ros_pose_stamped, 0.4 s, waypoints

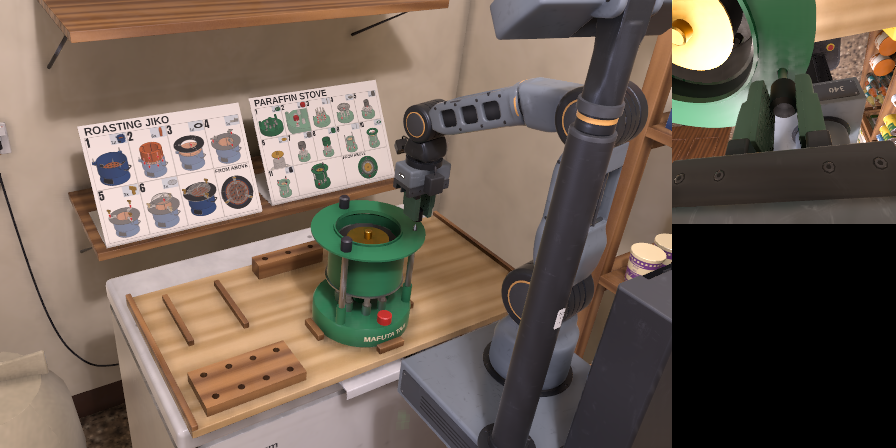R 365 41 290, 0 -1 -100, -2 -100 1, 21. Base. Camera -493 789 925, 72 -47 -52, -52 -85 5
pose: {position: {x: 0.3653, y: 0.0409, z: 0.2898}, orientation: {x: 1.000, y: -0.010, z: -0.002, w: 0.004}}
gripper: {position: 0.0211}
base: {forward: 0.0000, left: 0.0000, turn_left: 0.000}

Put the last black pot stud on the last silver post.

pose: {position: {x: 0.3648, y: 0.0415, z: 0.2877}, orientation: {x: 1.000, y: -0.010, z: -0.001, w: 0.003}}
gripper: {position: 0.0000}
